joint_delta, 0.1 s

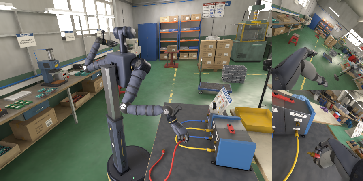R joints -38 2 66 114 18 -61 43, 82 -628 152, 16 -3 -99, -4 -100 2, 13, tips 14 33 124, 24 59 125, 7 62 125, -10 43 56, -22 41 51. L joints 116 136 -40 138 107 -77 100, 227 434 712, 87 -40 -31, -40 -91 4, 96, tips 15 12 123, 21 -106 124, 4 -106 125, -13 -107 122, -28 -104 102. Torso joints 884. Base. Camera -612 -1141 867, 51 77 -38, 82 -57 -6

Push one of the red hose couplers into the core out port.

R570523504505419409575487t504529488i497484494m499486494r500500500l500500500 B500500500
